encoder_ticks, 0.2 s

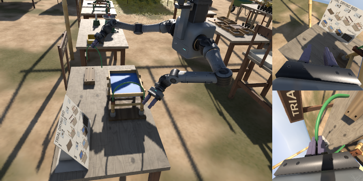R joints 61 50 -39 70 -55 -9 -23, 741 -380 388, 75 34 -57, -53 -19 -82, 9. L joints 66 72 -83 117 -37 -57 -53, 564 390 272, 76 27 -59, 34 -94 0, 42. Torso joints 499. Base. Camera 1061 1250 1079, -35 -74 -58, -92 39 6
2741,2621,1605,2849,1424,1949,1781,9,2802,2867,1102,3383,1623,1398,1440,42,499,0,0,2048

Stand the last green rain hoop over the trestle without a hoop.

2744,2640,1618,2894,1364,2024,1764,0,2802,2866,1102,3383,1623,1397,1440,43,499,0,0,2048
